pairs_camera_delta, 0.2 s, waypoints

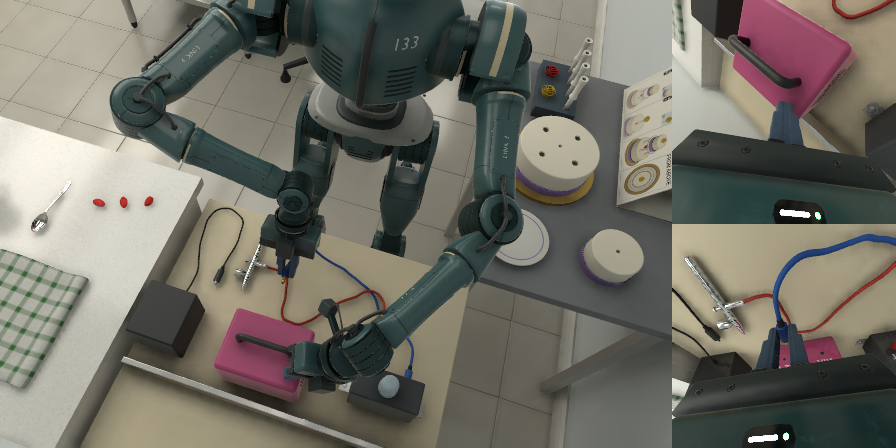R -102 95 1080, -14 73 67, 96 27 -9, 13. L -79 263 917, -60 37 71, 80 31 52, 0. Base. Camera 1071, 4 -48 -88

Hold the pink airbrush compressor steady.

R: position x=+8 y=+12 z=-4 rotation rx=+0.0 ry=+0.0 rz=-0.1 grip=-13 | L: position x=+0 y=+6 z=+9 rotation rx=-0.2 ry=-0.4 rz=+0.2 grip=+1
